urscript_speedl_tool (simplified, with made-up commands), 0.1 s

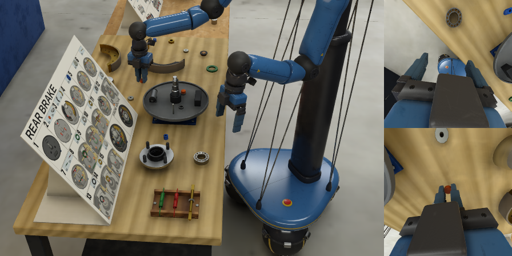R -223 1139 1742, -1 100 -1, -95 0 33, 16. L 116 1041 1326, -12 99 -7, -51 0 86, 94. Base. Camera 2038, -1 63 78, 100 1 0

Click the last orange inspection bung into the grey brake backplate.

right: speedl(in_tool([0.246, -0.048, -0.102, 0.00, 0.00, 0.00]), a=5)
right: rq_move(255)
left: speedl(in_tool([0.000, 0.000, 0.000, 0.00, 0.00, 0.00]), a=5)
left: rq_move(0)
set_base([0.000, 0.000, 0.00])
